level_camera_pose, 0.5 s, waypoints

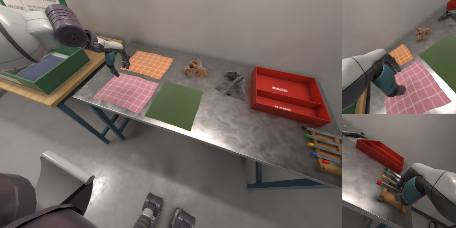R 700 514 78, 11 96 27, 34 -29 90, 9, tips 21 43 153, 31 72 155, 6 74 155. L -249 392 517, 0 100 -1, -41 -1 -91, 50, tips 21 -23 153, 30 -93 155, 6 -93 154. Base. Head 24 57. Camera 584, 0 84 54, 100 0 0
R675628269511596527534471590009t500500500i500500500m500500500 L438598379500600499459499409050t500500500i500500500m500500500 B500500500 E500500

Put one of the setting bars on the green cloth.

R630625292511596527534471590000t503521493i499483494m500492497
